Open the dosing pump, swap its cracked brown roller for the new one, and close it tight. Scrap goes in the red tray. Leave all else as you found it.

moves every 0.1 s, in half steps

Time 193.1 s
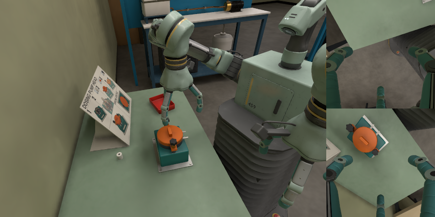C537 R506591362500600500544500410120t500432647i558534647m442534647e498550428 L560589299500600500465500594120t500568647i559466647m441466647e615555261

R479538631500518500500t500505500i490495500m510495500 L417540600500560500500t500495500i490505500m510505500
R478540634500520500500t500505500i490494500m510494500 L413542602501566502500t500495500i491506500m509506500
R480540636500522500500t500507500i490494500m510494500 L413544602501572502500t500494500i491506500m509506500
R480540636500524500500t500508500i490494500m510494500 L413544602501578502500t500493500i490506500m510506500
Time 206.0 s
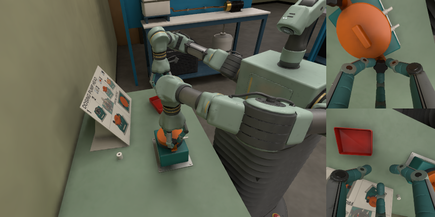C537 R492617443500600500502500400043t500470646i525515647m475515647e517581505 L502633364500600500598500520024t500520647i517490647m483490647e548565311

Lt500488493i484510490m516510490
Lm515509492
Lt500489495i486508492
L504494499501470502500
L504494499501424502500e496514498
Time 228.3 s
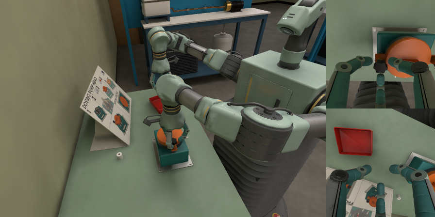C537 R492617443500600500502500400043t500470646i525515647m475515647e517581505 L502632364500600500442500581038t500526646i524486647m477487646e547570310

L502498499500660500500e502490503
L503496498500660500500
L504498499500660500500
L504498499500660500500
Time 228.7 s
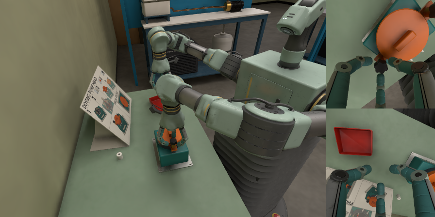C537 R492617443500600500502500400043t500470646i525515647m475515647e517581505 L502632364500600500524500597038t500526646i524486647m477487646e548568311

L503498500500660500500
L502498499500660500500
L502496499500660500500
L503498498500630500500
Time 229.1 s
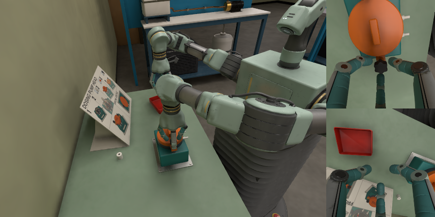C537 R492617444500600500502500400043t500470646i525515647m475515647e517581505 L502632364500600500590500544038t500526646i524486647m477487646e548565311

L504496499500584500500
hold
hold
hold
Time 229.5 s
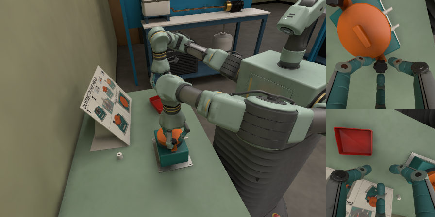C537 R492617443500600500502500400043t500470646i525515647m475515647e517581505 L502632364500600500598500520038t500526646i524486647m477487646e549564312

hold
Li499501500
Lt500492501i492505500m507504501
Lt500489501i489506500m509506501
Lt500489500i490506500m510506500
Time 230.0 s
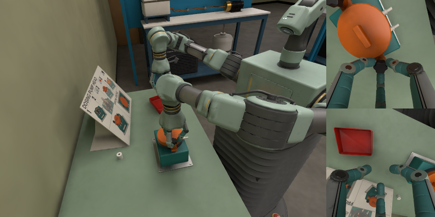C537 R492617443500600500502500400043t500470646i525515647m475515647e517581505 L502632364500600500598500519024t500520648i517490648m482490648e549564312

Lt500497498i495503497m505503497
Lt500493495i489507493m510506493
Lt500489493i485509490m514508491
Lt500491496i488507494m510506495
hold
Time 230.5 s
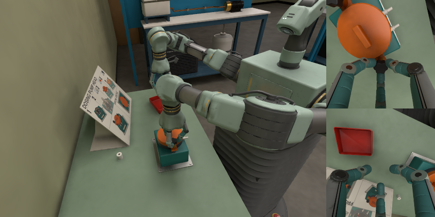C537 R492617443500600500502500400043t500470646i525515647m475515647e517581505 L502632364500600500598500519022t500519646i517491646m483491646e548564312

L503496498501470502500
L503496498501424502500i489506494
L502496499500380500500e494518499
L502496499500356500500
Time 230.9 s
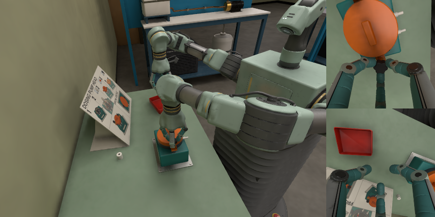C537 R492617444500600500502500400043t500470646i525515647m475515647e517581505 L502632364500600500587500548023t500519646i517491646m483490646e548565311

L502496499500346500500
L502496499500342500500t500490496i487507494m511507494
L502496499501340502500t500489495i486508493m513508493
L502496499501338502500t500488494i484509491m515508492
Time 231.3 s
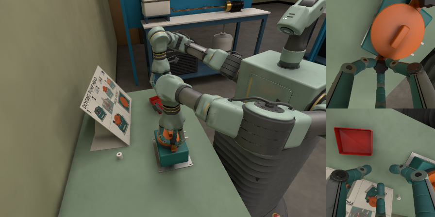C537 R492617443500600500502500400043t500470646i525515647m475515647e517581505 L502632364500600500522500598022t500519646i516491646m483491646e548568311

L503496498501338502500
L502496499500340500500e494522499
L502496499500340500500
L502496499500340500500
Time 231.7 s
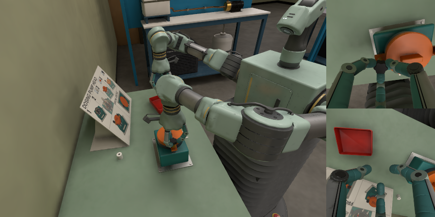C537 R492617444500600500502500400043t500470646i525515647m475515647e517581505 L502632364500600500439500579022t500519646i516491646m483490646e547570310

L502494499500338500500
L502496499500338500500
L502494499500338500500e493530500
L502496499500340500500
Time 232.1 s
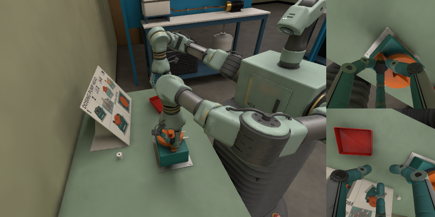C537 R492617443500600500502500400043t500470646i525515647m475515647e517581505 L502632364500600500400500504022t500519646i516491646m483490646e546574309

L502496499500340500500
L502494499500340500500m514510492
L502494499500340500500
L502494499498340501500
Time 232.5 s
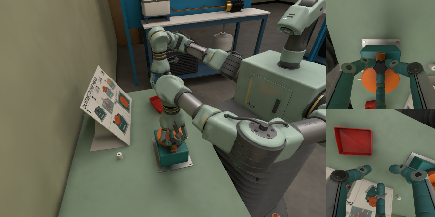C537 R492617443500600500502500400043t500470646i525515647m475515647e517581505 L502632364500600500432500426022t500519646i517490646m483490646e546579309

L502496499498340501500
L502494499500338500500
L502494499501338502500e492542506
L504496499500340500500
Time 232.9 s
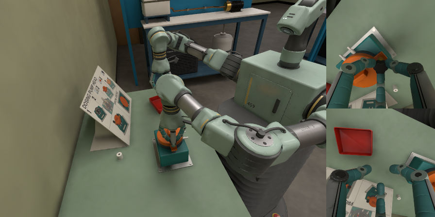C537 R492617444500600500502500400043t500470646i525515647m475515647e517581505 L502632364500600500513500401022t500519646i516491646m483491646e545583309

L504496499500370500500
L504494499500418500500
L503492500500460500500
hold
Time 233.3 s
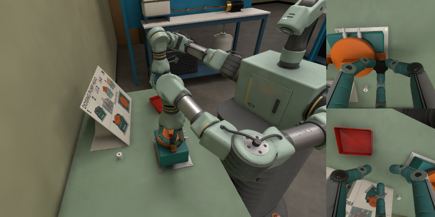C537 R492617443500600500502500400043t500470646i525515647m475515647e517581505 L502631364500600500564500423022t500519646i516491646m483491646e544587310

Lt500492497i490507495m510505495
hold
hold
R504500482500504500500 L505478496t500493497i491507496m509505496
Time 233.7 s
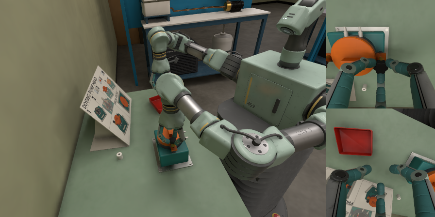C537 R492617443500600500502500400043t500470646i525515647m475515647e517581505 L502631364500600500566500425023t500520646i516491646m483491646e544587310

R506504464500506500500 L509464489t500494498i493506497m507504497
R508508435501512502500 L523462456t500495498i494505497m506503497
R510512411501518502500 L538474423t500496498i494504497m505503498
R511516389500524500500 L551490394i495503497m504502498
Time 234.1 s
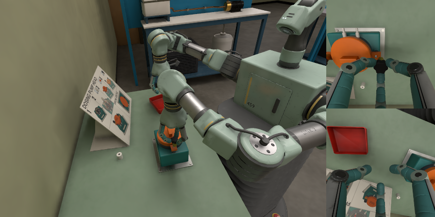C537 R493618436500600500496500400043t500470646i525514647m474515647e512579500 L504626359500600500566500424023t500520646i517491646m483491646e547584305

R513520377500528500500 L557504380t500496499i495503498
R512522373500532500500 L557526377i496503498m503502499
R513522375500534500500 L554546387500500500500
R514520379498530501500e440496393 L544576411
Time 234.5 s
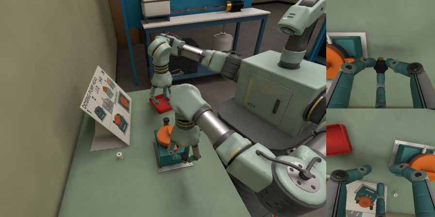C537 R494622416500600501480501402043t500470646i526514647m474515647e501576484 L512629340500600500565501424024t500520647i517491646m482490646e556587288

R512520387497526500500 L533602437
R511516406497520500500 L520620463
R508512430500514500500 L512624482
R506506456 L505606494t500497498
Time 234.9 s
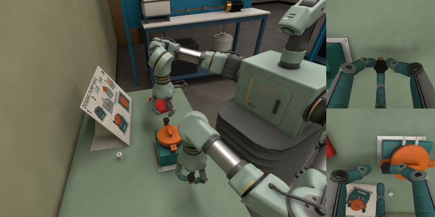C537 R495625400500600501468501405043t500470646i526514647m474515647e493576469 L516647332500600500566500425024t500520647i517491646m482490647e562599281

L504584499
R504498492 L504560499
L504542499m503502499
L503524500
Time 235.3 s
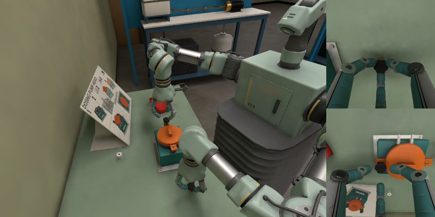C537 R495625398500600501467501406043t500470646i526514647m474515647e492576467 L516659332500600500566500424024t500520646i517491646m482491647e563607281

hold
L502502499
hold
hold
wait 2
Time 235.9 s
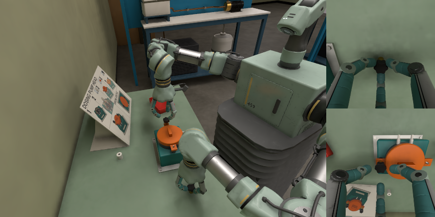C537 R495625398500600501467501406043t500470646i526514647m474515647e492576466 L516660332500600500566500424024t500520646i517491646m482491647e564608281

L503500500
L501500502
hold
Lt500496499m504502498
Lt500495499
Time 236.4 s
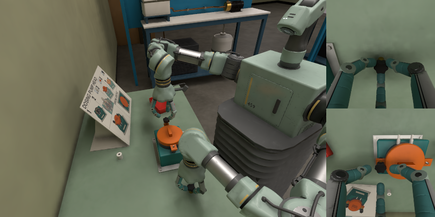C537 R495625398500600501467501406043t500470646i526514647m474515647e492576466 L516660332500600500566500425024t500521646i517491646m482491646e563608281

Li495504498m505503498
Lt500495498
R504500499 Lt500497498i496503498m503502498
R504514499 Lt500499499i499501499m501501499
R504530499497500500500 Lt500501500i501500500m499500500
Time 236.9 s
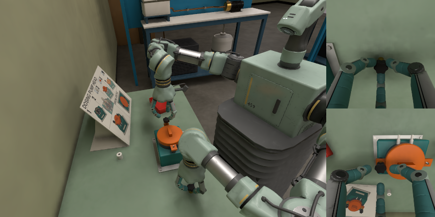C537 R496626398500600501467501406043t500470646i526514647m474515647e492577466 L516661332500600500566500424024t500521646i517491646m482491646e563608281

R504540499 Lt500502500i502499500m498499500
R503542500 L502496499t500503500i503498500m497498500
R503530500 L502482499t500504500i504498500m496497500
L503462498t500507500i507495500m494496500
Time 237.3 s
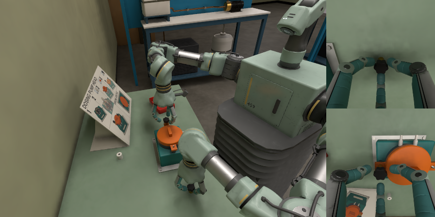C537 R496632398500600500467500406043t500470646i526514647m474515647e492581467 L516660332500600500566500424031t500524646i520490646m479489646e563608281

L504434495
L505410489m496497500
R504498499500498500500 L503394480
L502384469
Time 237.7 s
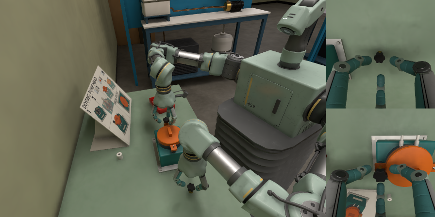C537 R496633398500600500467500406043t500470646i526514647m474515647e492582468 L516649331500600500566500424043t500530646i526486646m474485646e563600280

L500380463
L504378460
L502382462
L503390463
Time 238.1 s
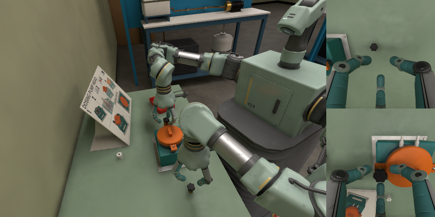C537 R496633398500600500468500405043t500470646i526514647m474515647e492582468 L516630325500600500566500424044t500530646i526485646m474485646e566586277

L502410469
L502432476
L502458486
hold
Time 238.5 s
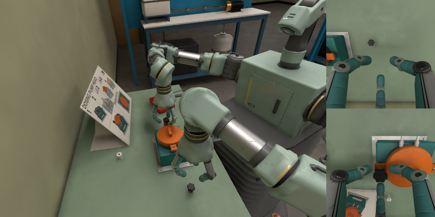C537 R496633398500600500468500405043t500470646i526514647m474515647e492582468 L516618321500600500566500424044t500530646i526485646m474485646e568577277

hold
hold
hold
Rt500503500i496498500m504498500 Lt500505500i504497500m496497500
Rt500511500i489494500m511494500 Lt500514500i511493500m489493500
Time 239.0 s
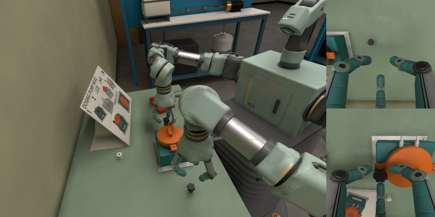C537 R496633398500600500468500405042t500471646i525514647m475514647e492582468 L516617321500600500566500425046t500531646i527485646m473484646e568576277

Rt500511500 Lt500521500i518489500m482490500
Rt500511500i490494500m510494500 Lt500525500i522487500m478488500
Rt500503499i495497498m505497498 Lt500526500i524486500m476487500
Rt500507496i490494494m511494494 Lt500520500i519489500m481489500
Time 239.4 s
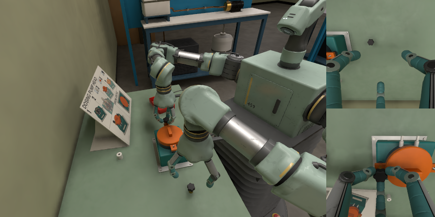C537 R496633398500600500468500405024t500480647i517510648m483510648e492581468 L516617321500600500566500424101t500559647i550471647m450471647e568576277

Rt500512493i484491489m516490489
Rt500510495i487493492m514492492
Rt500507496i490495494m510494494
Rt500507497i490495495
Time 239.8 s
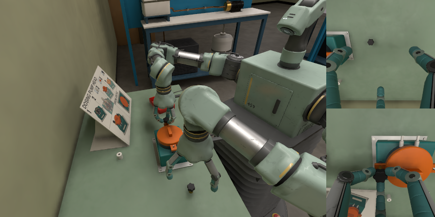C537 R496634398500600500468500405023t500480646i516509646m483509646e492582468 L516617321500600500566500424125t500571647i561465647m439465647e568576277

hold
hold
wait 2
R502496499500492500500
R502496499500452500500
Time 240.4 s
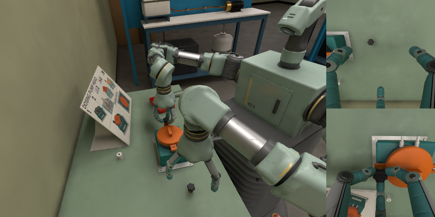C537 R496634398500600500470500405023t500480646i516509646m483509646e492582468 L516617321500600500566500424125t500571647i561465647m439465647e568576277

R502494499501406502500
R502494499501368502500
R502494499501350502500
R500496500500344500500t500508497i490493495m511494495
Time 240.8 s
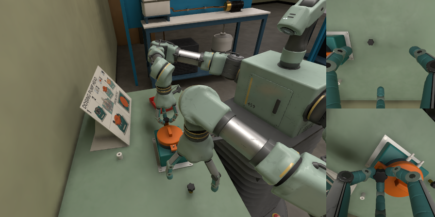C537 R496633398500600500536500407023t500480646i516509646m483509646e492579467 L516617321500600500566500424125t500571647i561465647m439465647e568576277

R500494500500342500500t500510496i488492494m513493494e506472501
R500494500500340500500t500511495i486492492m514492492
R502494499498340501500t500511495i485491492m515491492
R502494499498340501500
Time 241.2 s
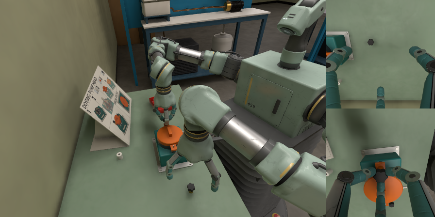C537 R496633398500600500595500467022t500481646i516510646m484510646e493575468 L516617321500600500566500424125t500571647i561465647m439465647e568576277

R502494499500340500500
R502494499500338500500
R502494499500338500500e505474496
R502494499498338501500
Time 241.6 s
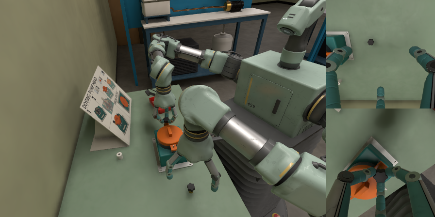C537 R496633398500600500586500552022t500481646i516510646m483510646e494572468 L516617321500600500566500424125t500571647i561465647m439465647e568576277

R502494499498340501500
R502494499498340501500
R503494498500340500500
R503494498501340502500
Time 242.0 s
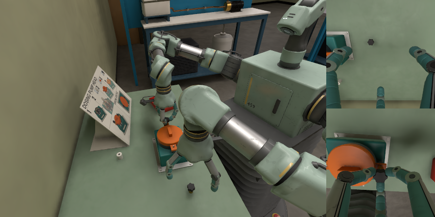C537 R496633398500600500516500599022t500481646i516510646m483509646e495569468 L516617321500600500566500424125t500571647i561465647m439465647e568576277

R503494498501338502500
R503494498500338500500
R503494498500338500500e505480494
R503494498500340500500i487490492
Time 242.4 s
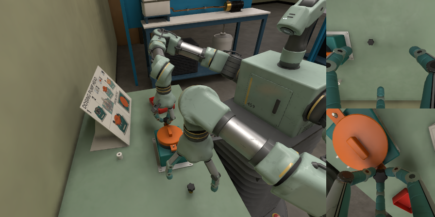C537 R496633398500600500434500575022t500481646i516510646m483509646e495566467 L515617321500600500566500424125t500571647i561465647m439465647e568576277

R503494498500340500500
R503494498500340500500
R502494499500348500500
R503494500500388500500
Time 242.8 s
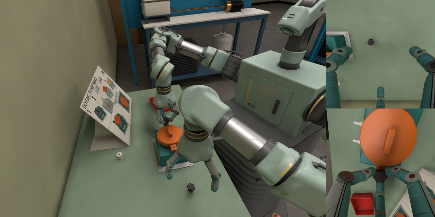C537 R496633398500600500400500501022t500480646i516509646m483509646e496564467 L516617321500600500566500424125t500571647i561465647m439465647e568576277

R503494500500434500500
Rt500509496i490492494m514494493
Rt500507497i492493496m511495495
hold
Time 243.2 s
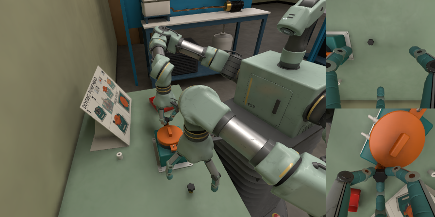C537 R495633398500600500402500481023t500480646i517509646m483509646e497563467 L516617321500600500566500425125t500571647i561465647m439465647e568576277

hold
Rt500506497i493495496m508496496
Rt500502499i497498499m503499499
Rt500499500i501500500m499500500
Rt500498500i502501500m498501500
Rt500497500i503502500m497502500
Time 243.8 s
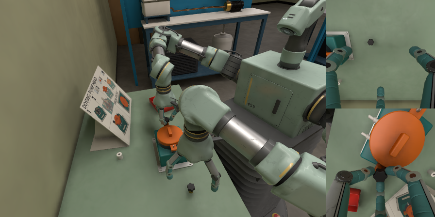C537 R496633398500600500402500481027t500478646i518510647m482510647e497563467 L516617321500600500566500424125t500571647i561465647m439465647e568576277

Rt500496500i503502500m497502500
Ri504503500m496503500
hold
Rt500499500
hold
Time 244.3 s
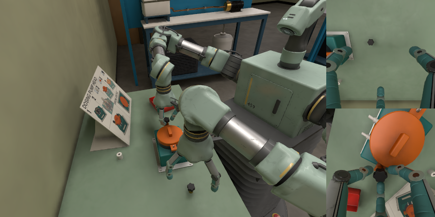C537 R496633398500600500402500481036t500474646i522513647m478513647e497563467 L516617321500600500566500424125t500571647i561465647m439465647e568576277

R504498499500508500500i501501500m499500500
R504498499500548500500
R504498499500594500500e496504495
R504498499500632500500
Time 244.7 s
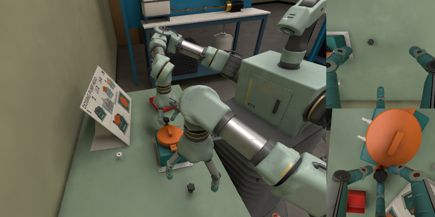C537 R496633398500600500400500501038t500474646i523513647m477513647e496564467 L516617321500600500566500424125t500571647i561465647m439465647e568576277

R504498499500650500500t500499500
R504498499500656500500
R503496500500660500500
R503496500500660500500
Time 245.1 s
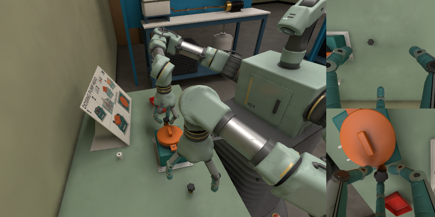C537 R496633398500600500433500574038t500473646i523513647m477513647e496566468 L516617321500600500566500424125t500571647i561465647m439465647e568576277

R503496500501660502500
R503496500501660502500e495512496
R502498499501660502500
R502498499498660501500
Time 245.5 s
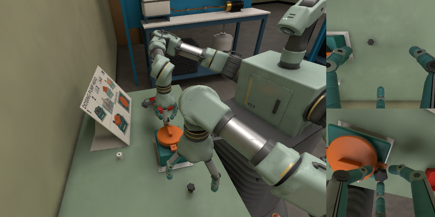C537 R496633398500600500514500599038t500473646i523513647m477513647e495568468 L516617321500600500566500424125t500571647i561465647m439465647e568576277

R503496498498660501500
R503498500500662500500
R503496500500662500500
R503498500500660500500e494516495
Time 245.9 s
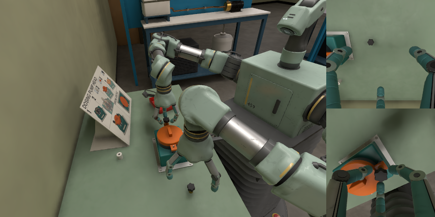C537 R496633398500600500585500553038t500473646i523513647m477513647e494571468 L516617321500600500566500424125t500571647i561465647m439465647e568576277

R503498500500660500500
R504496499500660500500
R504498499500660500500 L504498499
R502496499500660500500
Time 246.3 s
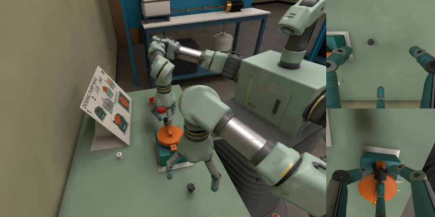C537 R496633398500600500595500469038t500473646i523513647m477513647e493574468 L516617321500600500566500424125t500571647i561465647m439465647e568576277

R502498499500660500500
R503496500500662500500
R503498500500662500500e495520496
R503498500500660500500
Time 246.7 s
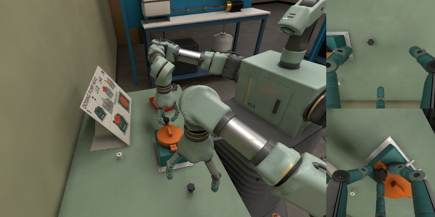C537 R496633398500600500537500407038t500473646i523513647m477513647e492578468 L516617321500600500566500424125t500571647i561465647m439465647e568576277

R503496500500652500500
R504496499500612500500
hold
R502498499500528500500
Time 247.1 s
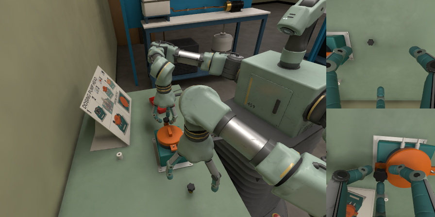C537 R496633398500600500471500404038t500473646i523513647m477513647e492580467 L516617321500600500566500424125t500571647i561465647m439465647e568576277

hold
hold
hold
Rt500503500i496498500m504498500
